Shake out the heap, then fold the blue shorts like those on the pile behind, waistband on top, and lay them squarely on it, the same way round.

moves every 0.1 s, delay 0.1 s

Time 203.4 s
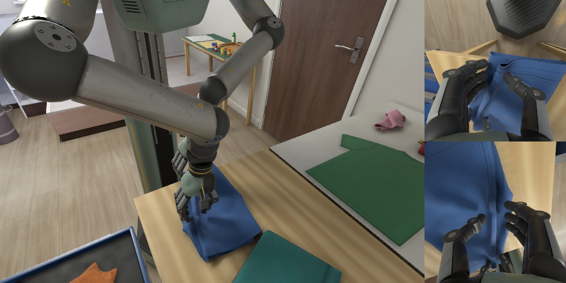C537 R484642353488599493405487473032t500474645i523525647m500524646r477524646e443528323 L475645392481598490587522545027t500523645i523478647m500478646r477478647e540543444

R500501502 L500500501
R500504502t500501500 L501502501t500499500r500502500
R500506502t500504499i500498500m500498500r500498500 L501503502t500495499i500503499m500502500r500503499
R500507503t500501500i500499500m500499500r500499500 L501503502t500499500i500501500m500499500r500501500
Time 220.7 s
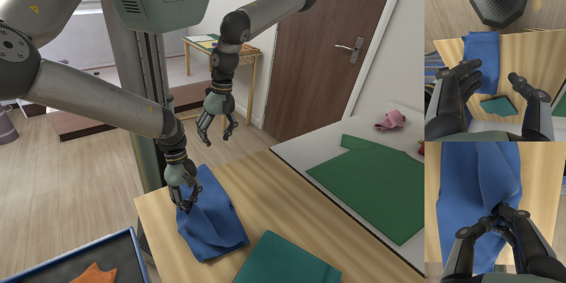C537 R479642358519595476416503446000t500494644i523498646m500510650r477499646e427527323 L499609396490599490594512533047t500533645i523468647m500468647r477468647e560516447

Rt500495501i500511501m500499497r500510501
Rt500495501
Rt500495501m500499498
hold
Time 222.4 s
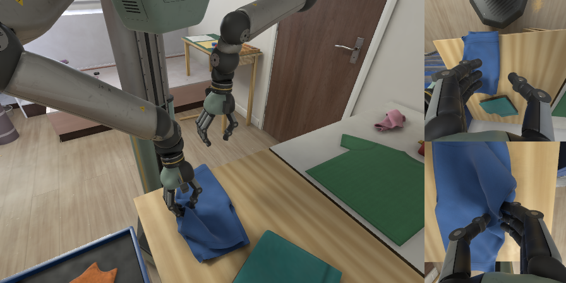C537 R477641355517597481411507456016t500482645i523516646m500516646r477516647e422524322 L499609396490599490594512533047t500533645i523468647m500468647r477468647e560516447

R499491494507509500500t500499500i500501500m500501500r500501500
R499493496505507500500t500496500i500504500m500504500r500504500
R499495497504505500500t500493500i500507500m500507500r500506500
R500497499502503500500t500492500i500508500m500508500r500507500
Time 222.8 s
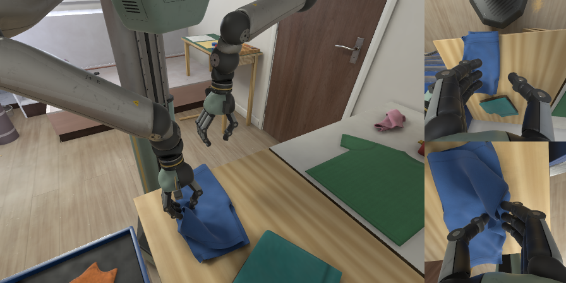C537 R477638353515598489405511470021t500480645i523519647m500519647r477519647e419520321 L499609396490599490594512533047t500533645i523468647m500468647r477468647e560516447

R500498500
Rr500503500
Ri500501500m500501500
hold
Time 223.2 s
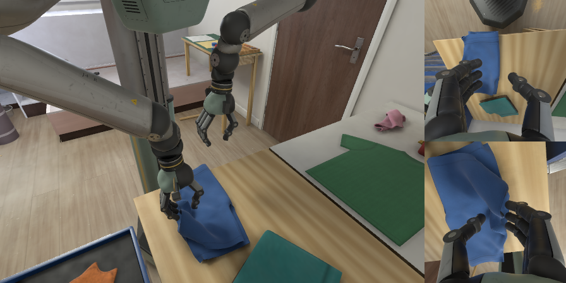C537 R477637352514598491404511473036t500472645i523527647m500527647r477526647e418519321 L499609396490599490594512533047t500533645i523468647m500468647r477468647e560516447

R499500498501502499500
R499500494503504498500r500501500
R498499490505506496500
R498499487506508495500t500499500i500501500m500501500r500501500
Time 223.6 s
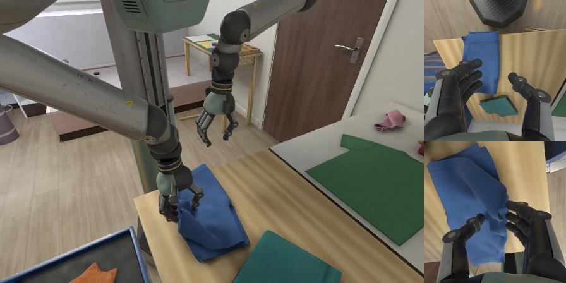C537 R477638350516598493404514477037t500472645i523527647m500527647r477527647e416518321 L499609396490599490594512533047t500533645i523468647m500468647r477468647e560516447

R497500485506509495500
R497500486506509495500
R498499490505507496500
R498499492503505497500
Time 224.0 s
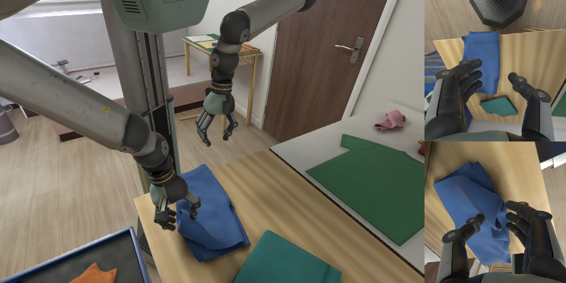C537 R476638344523597499403522492038t500471645i523527647m500527647r477527647e409515322 L498609396491599490594512533047t500533645i523468647m500468647r477468647e560516447

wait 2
R500499501500500500500
hold
Ri500499500m500499500
R498499500500501498500
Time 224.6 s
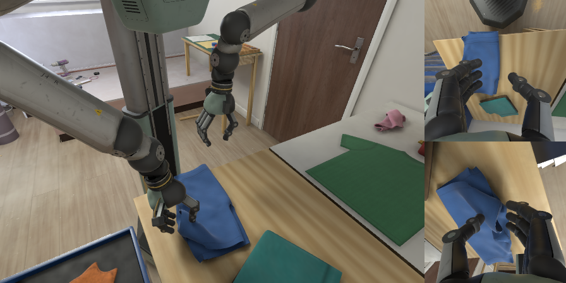C537 R476638342524597501403524495038t500471645i523527647m500527647r477527647e407514322 L499609396490599490594512533047t500533645i523468647m500468647r477468647e560516447

R495500498500502496500t500502500i500498500m500498500r500498500
R492501497500502493500t500504499i500499500m500499500
R492501496500502491500t500507498i500497499m500497499r500497499
R493502496500502491500t500503500i500497500m500497500r500497500
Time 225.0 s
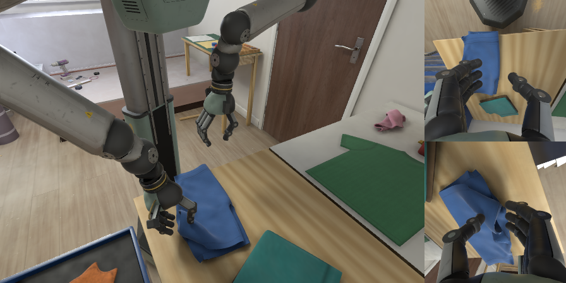C537 R474638341530595501405530497036t500472645i523526647m500526647r477526647e404513323 L499609396490599490594512533047t500533645i523468647m500468647r477468647e560516447

R495502498500502492500t500502500i500499500m500499500r500499500
R498503500500502494500t500504499i500498500m500498500r500497500
R500504501t500501500i500498500m500498500r500498500
R499505501t500502500i500499500m500499500
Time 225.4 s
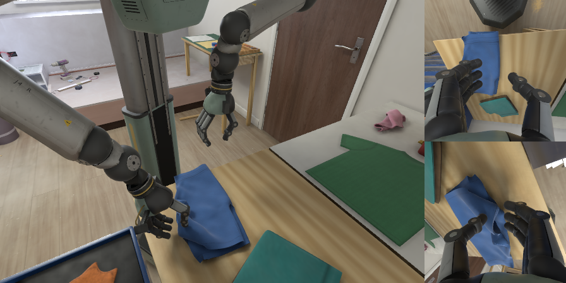C537 R473639339541591500409541500029t500477645i523524646m500524646r477524646e400512324 L498609396491599490594512533047t500533645i523468647m500468647r477468647e560516447

R499506501t500499500i500499500m500499500
R499505501t500499500
R500504501t500501500r500499500
R501501501t500500501r500500501
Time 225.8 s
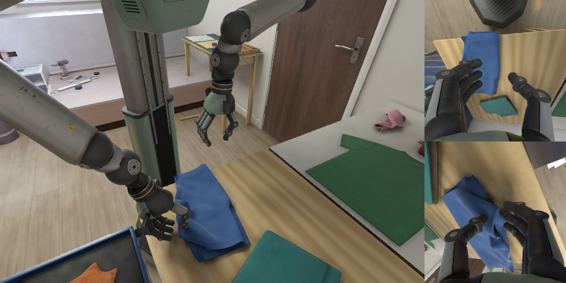C537 R473642339541591500409541500027t500477644i523522646m500522646r477522646e401514324 L499609396490599490594512533047t500533645i523468647m500468647r477468647e560516447

R502499501t500503500i500499500m500499500r500498500
R503498501t500500501r500499500
R503498502t500503500i500496500m500496500r500495499
R502497502t500505500r500495500
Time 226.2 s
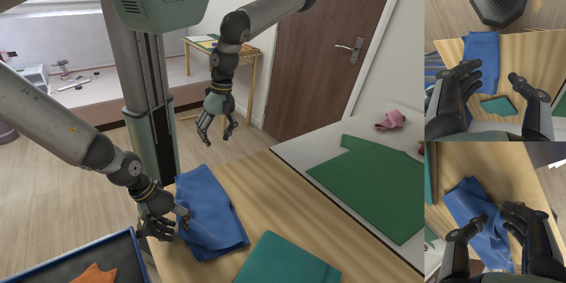C537 R473643339541591500409541501025t500478645i523522646m500522646r477521647e402514324 L498609396491599490594512533047t500533645i523468647m500468647r477468647e560516447

R502497501i500496500m500496500r500495500
R502498501t500505500i500496500m500496500r500496500
R502498501t500505500i500496500m500496500r500495500
R503498501t500505500i500496500m500496500r500495500
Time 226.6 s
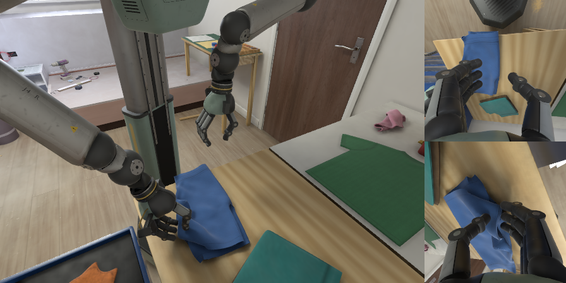C537 R474642339541591500409541501016t500483645i523517646m500517646r477516647e402514324 L499609396490599490594512533047t500533645i523468647m500468647r477468647e560516447

R503498501t500505500i500496500m500496500r500495500
R502498501t500505500i500496500m500496500r500495500
R502498501t500505500i500496500m500496500r500495500
Rt500505500i500496500m500496500r500495500
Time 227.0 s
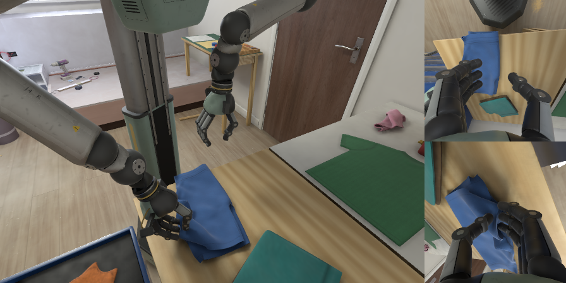C537 R476641339541591500409541501006t500488645i523513646m500513646r477510647e402514324 L499609396490599490594512533047t500533645i523468647m500468647r477468647e560516447

Rt500505500i500496500m500496500r500495500
Rt500505500i500496500m500495500r500495500
Rt500506500i500496500m500495500r500495500
Ri500495500m500494499
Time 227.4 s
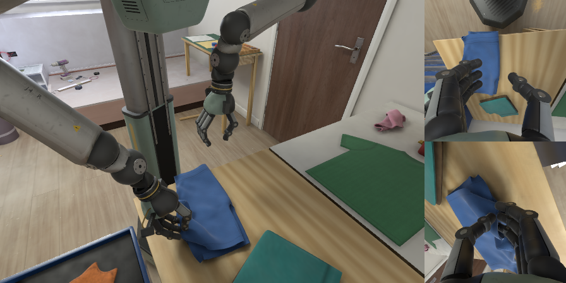C537 R476641339541591500409541501000t500492646i523508646m500510647r477504647e403514324 L499609396490599490594512533047t500533645i523468647m500468647r477468647e560516447

Rt500502499i500495500m500497499r500497500
Ri500495500
Rt500506497i500500499m500495498r500499499
R500498502t500510496i500499499m500494497r500497498
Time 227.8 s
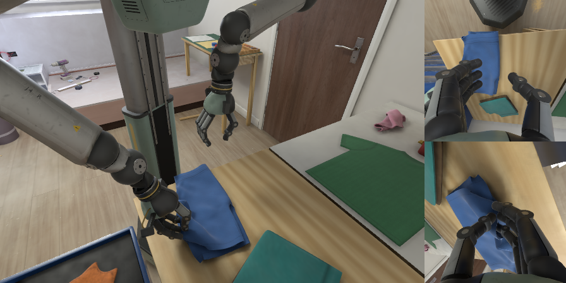C537 R476641339541591500409541501000t500492646i523502647m500510648r477501647e403514324 L499609396490599490594512533047t500533645i523468647m500468647r477468647e560516447

R502496502498499500500t500513495i500498499m500492497r500496498
R504494502496499501500t500514494i500497499m500491497r500496498
R506491503494498501500e505499498
R507489504493497501500m500489496
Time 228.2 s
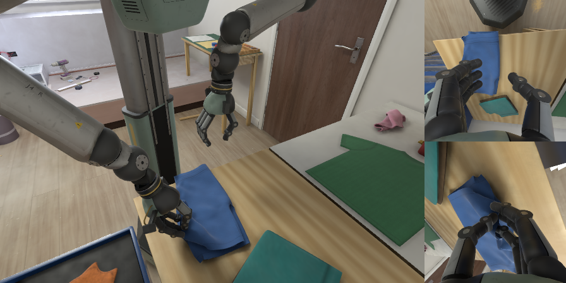C537 R477640339540592497408540498000t500496645i523500645m500513649r477497645e403514324 L499609396491599490594512533047t500533645i523468647m500468647r477468647e560516447

R507490502493497501500
R505492500492497502500
R504493499492497502500
R504495498492497501500
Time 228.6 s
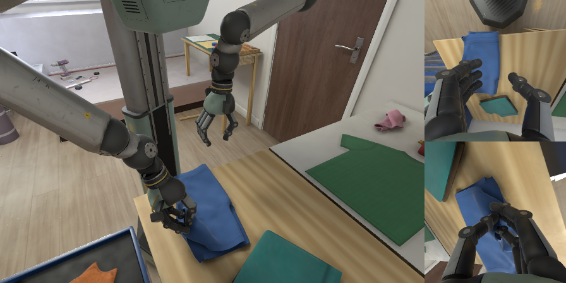C537 R480636339539591488408537489000t500497645i523500645m500513649r477497645e404514323 L499609396490599490594512533047t500533645i523468647m500468647r477468647e560516447

R504496497491497501500
R503496496491497502500
R503497495491497502500
R504497494491497501500
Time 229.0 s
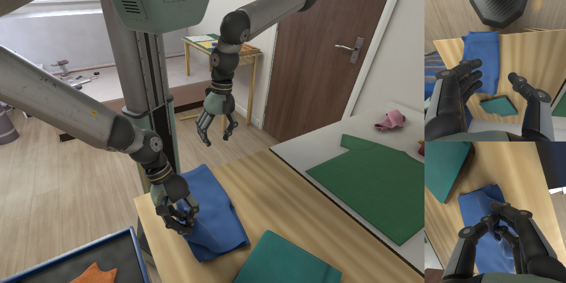C537 R482634337538590478408534480000t500497645i523500645m500513649r477497645e405515323 L499609396491599490594512533047t500533645i523468647m500468647r477468647e560516447

R502498495493497501500
R501499496495498501500
hold
hold
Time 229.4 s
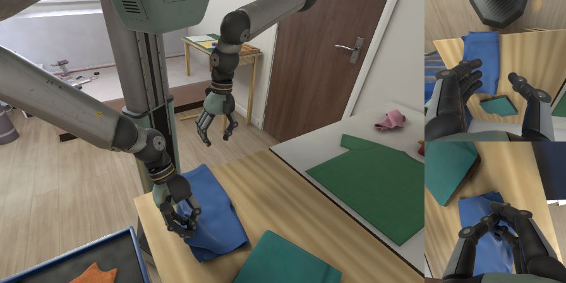C537 R483634334537588471408530474000t500497645i523500645m500514649r477497645e407516323 L499609396490599490594512533047t500533645i523468647m500468647r477468647e560516447

hold
R500499501496500499500
R501499501492501497500
R501500501487502495500
R500500500484502495500
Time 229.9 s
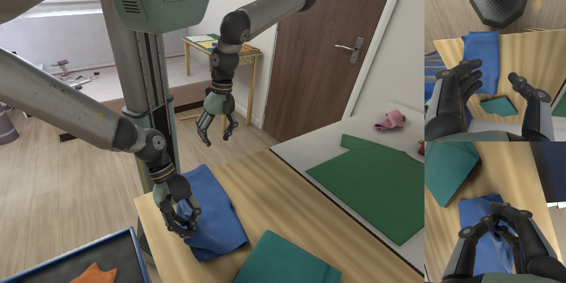C537 R483634334539586466409530473000t500497645i523500645m500514649r477497645e408518323 L499609396490599490594512533047t500533645i523468647m500468647r477468647e560516447

R499500500483502495500
R499501500483502495500
R498501500486503495500
R499501502489502496500e539525506
